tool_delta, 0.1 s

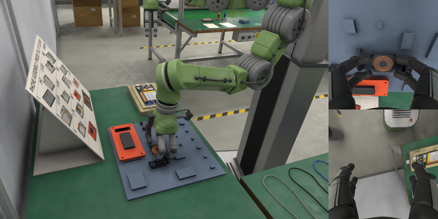R -51 324 1180, 0 100 0, 12 0 -99, 126, tips 18 -74 147, 18 74 147, -18 74 147, -18 -74 147. L 5 530 582, -12 99 -4, 34 0 -94, 48, tips 18 32 131, 18 -32 131, -18 -32 130, -18 32 131. Camera 537, 2 54 84, 100 -5 0

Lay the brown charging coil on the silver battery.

R500500500500500500500 L500500500500500500492t500495500i500504499m500504499r500496499
